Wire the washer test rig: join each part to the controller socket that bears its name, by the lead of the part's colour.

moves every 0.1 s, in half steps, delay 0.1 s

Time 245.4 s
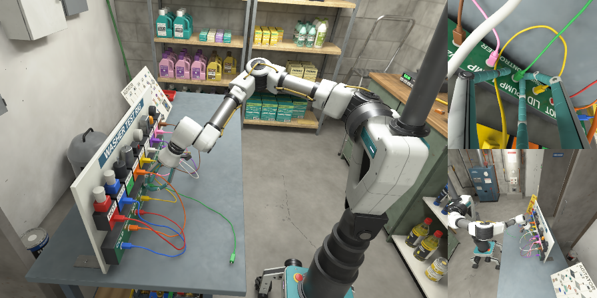C536 R437676427450586494512500401020t500462697i506503700m496503699e537581490

Rm505497497
Rm505496497
Rm506495497
Rm507495497
Rm507494497
Rm508494497
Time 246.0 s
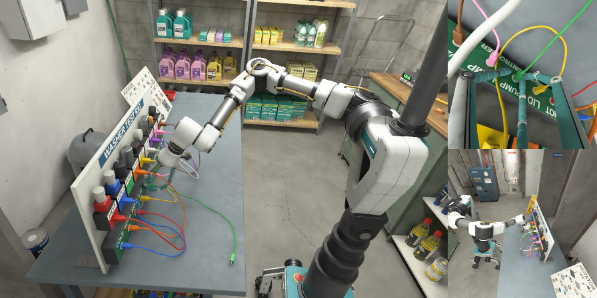C536 R437676427450586494512500401018t500464697i506503699m497502699e537581491

Rm505496499
hold
R504494500t500500501m503497499
R512482497t500498502m501499499
R522466494t500497502
R536440492500496500500m502499497
R550420490500490500500t500498501m502499499
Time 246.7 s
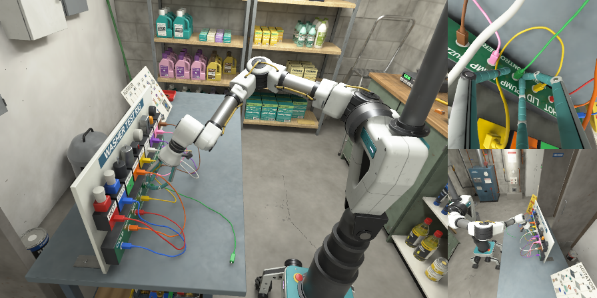C536 R439673427450586494511500401020t500462699i506503699m496502698e537580491

R560398487500480500500e541438541
R569386488499472498500t500499500m502500500
R578378488499466498500
R587378488499462498500e570430556
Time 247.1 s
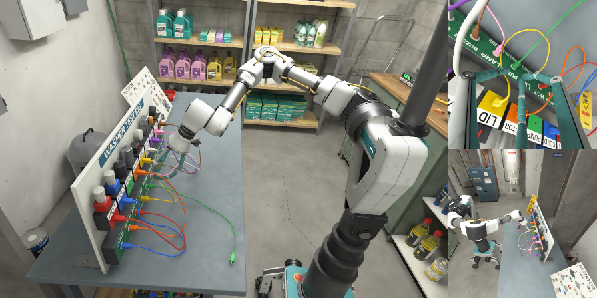C536 R447660425450586490520500402021t500460700i506502698m495501698e543572497

R598390483499460498500e570438551
R606406473497460499500
R617438457499460498500
R622470444499462498500
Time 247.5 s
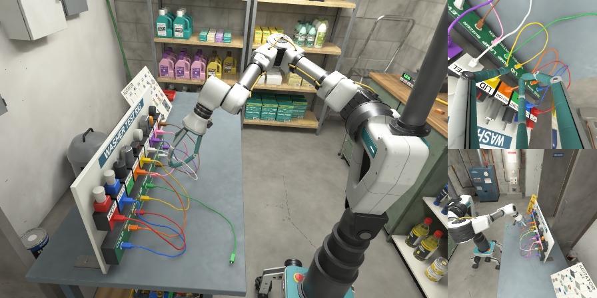C536 R464641422454586478542499409021t500460699i506502698m495501698e554561506

R619504429499462498500e524504522
R613530421498462496500e508512512
R604550414497460497500e492524502
R597564411497460497500e480532494
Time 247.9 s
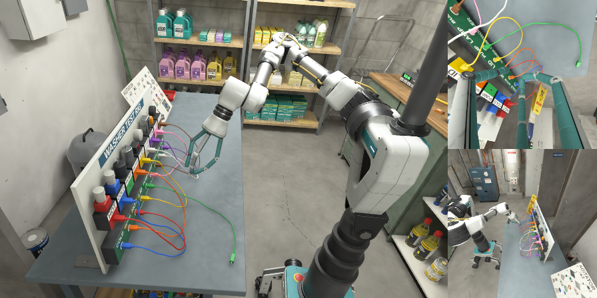C536 R482641411461586468560498420021t500460699i506502698m495501698e559561510

R590574410497460499500e470536488
R586578409497462499500
R581582409497462499500
R580586410499462498500
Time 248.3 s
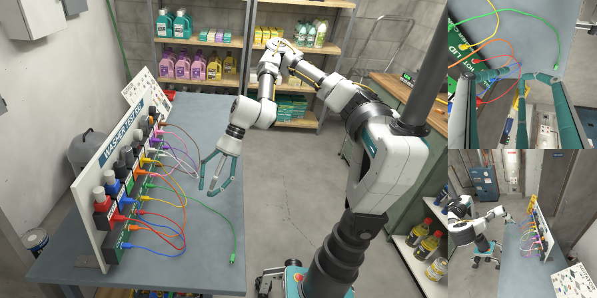C536 R497653396469586460576497435021t500460699i506502698m495501698e554565507

R577590409497460499500
R575592410497460499500
R570592412497462499500
R565588417497466499500
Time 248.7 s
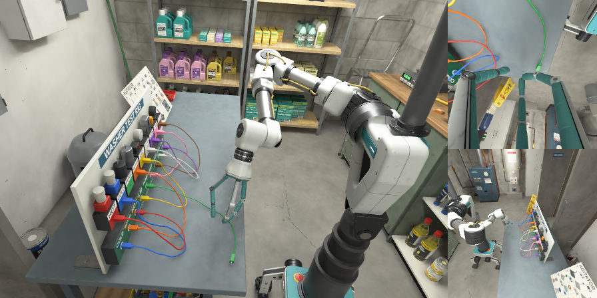C536 R509668382479586453588496453021t500460699i506502698m495501698e545575501

R556580426497474499500
R548566438497482499500
R533544458
R519522478500494500500
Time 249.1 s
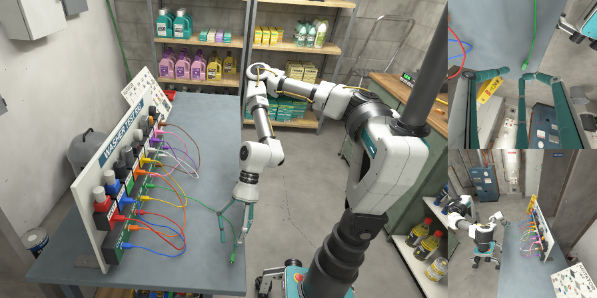C536 R518680370487586450594495466021t500460699i506502698m495501698e538587493

R507508490
R503502496
hold
hold
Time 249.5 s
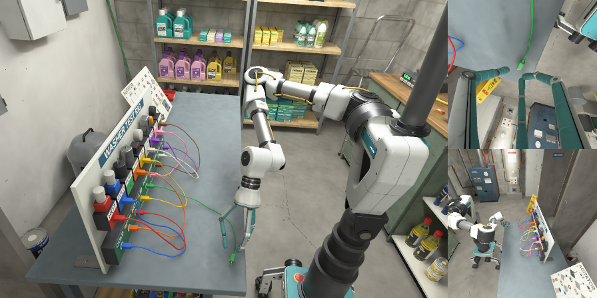C536 R520682369487586450594495467021t500460699i506502698m495501698e536590491

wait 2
R502512499t500505500i497499501m502500501
R500526500500498500500
R500540500t500505500
R500544500500496500500t500505500m503500500
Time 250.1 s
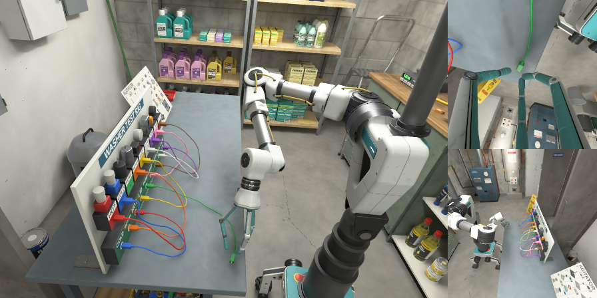C536 R520685369488586450594495468018t500465699i505502700m495501700e536591491

R502540499t500505500i497499499
R502534499t500505500
R502522499t500505500
Rt500505500
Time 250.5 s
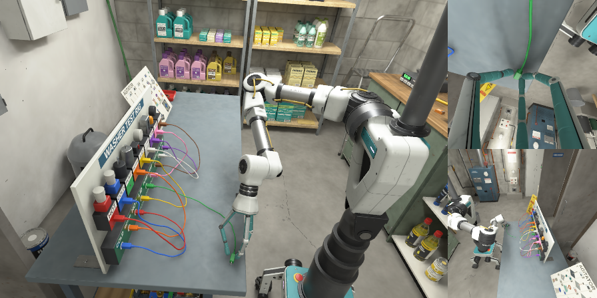C536 R520691369489586450595494469014t500471699i505502700m495501700e536596490

R501504497t500505500
Rt500505500
Rt500501500m503499499
Rt500509497i485492493m515492493
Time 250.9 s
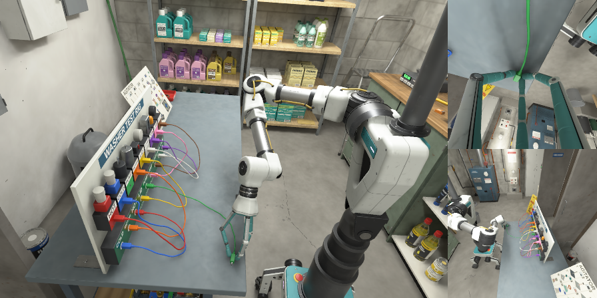C536 R520692369488586449595495469010t500476700i505502700m495502700e536597490

Rt500520493i473485485m527485485
Rt500526490i465481479m536481479
Rt500521492i470484483m531483482
Rt500515496i476487488m525487487
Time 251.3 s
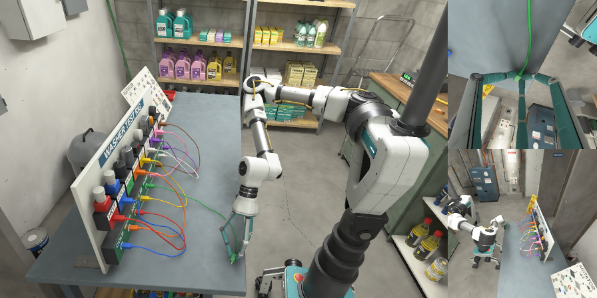C536 R520692369489586449595495469005t500480698i503501699m496501699e536597490

R502496499t500518495i472485485m529484484
R498482501500502500500t500525491i464481478m537480477
R494466507501506502500t500527490i463480477m538479476
R483442517501516502500
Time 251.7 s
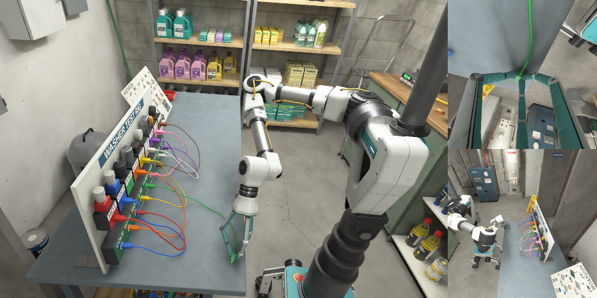C536 R520691369488586449595494469005t500480698i503501699m496501699e536597490

R471424529501528502500
R455412541503540501500e523448536
R442408547503546501500e524444533
R432410549503550501500e522442529
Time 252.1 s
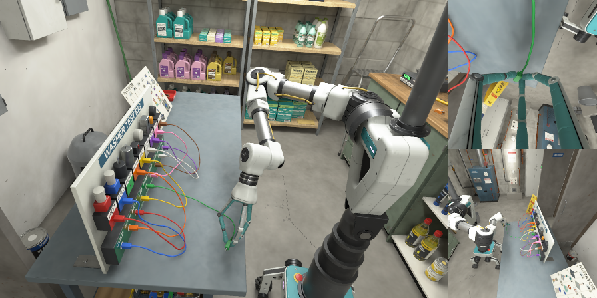C536 R514680374480586452589495454005t500480697i503501699m496501699e539591494

R425412548503550501500
R418416547503552501500
R413418545503552501500
R408422540503552503500
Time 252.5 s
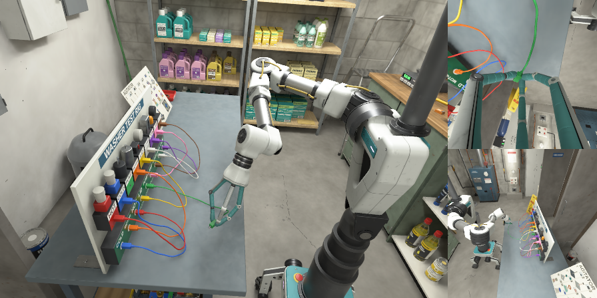C536 R501666383468586461573496432005t500480697i503501699m496501699e542582498

R404426536503550503500
R398430532503550503500
R393434526501550502500e486460469
R388440521501552502500e477464456
